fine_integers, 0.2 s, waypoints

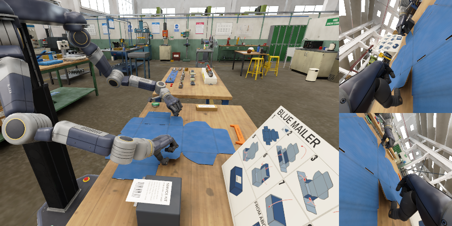R 624 -179 830, 51 23 -83, 28 86 42, 18, tips 15 22 107, 17 68 108, 6 43 74, -10 40 67, -21 39 59. L 622 183 829, 51 -24 -83, -29 86 -42, 18, tips 15 -22 107, 17 -67 108, 6 -43 75, -10 -40 66, -22 -39 60. Base. Camera 681 -725 1262, -10 91 -41, 99 11 0
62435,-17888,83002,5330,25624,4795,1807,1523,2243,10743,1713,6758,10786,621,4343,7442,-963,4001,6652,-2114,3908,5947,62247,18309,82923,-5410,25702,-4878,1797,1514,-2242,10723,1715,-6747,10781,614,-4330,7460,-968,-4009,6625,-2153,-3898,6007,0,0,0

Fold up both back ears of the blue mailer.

62325,-16363,84618,5664,25063,6610,27,1971,3150,10388,1701,6803,10843,616,4354,7412,-973,3982,6629,-2138,3911,5950,62128,16783,84647,-5630,25172,-6676,920,1968,-3075,10385,1702,-6746,10772,609,-4336,7352,-977,-3996,6579,-2067,-3830,6075,21,10,-1
